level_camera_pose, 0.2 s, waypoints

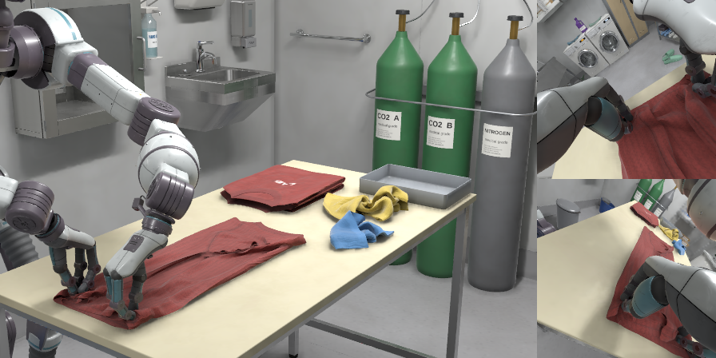R -435 732 1575, -1 100 -1, 59 1 81, 0, tips 18 51 152, 28 68 155, 5 65 154. L -294 732 1466, 1 100 1, 59 -1 80, 0, tips 22 -48 152, 30 -68 155, 5 -69 154. Base. Camera 764, 0 29 96, 100 0 0
R391683644499600499559501581000t500500500i500500500m500500500 L427683617501600501559499580000t500500500i500500500m500500500 B500500500

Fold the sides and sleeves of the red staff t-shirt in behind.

R391684643500600499559501581045t503470501i501523500m500527500 L426684616501600501559499580048t500527501i499479500m500476500
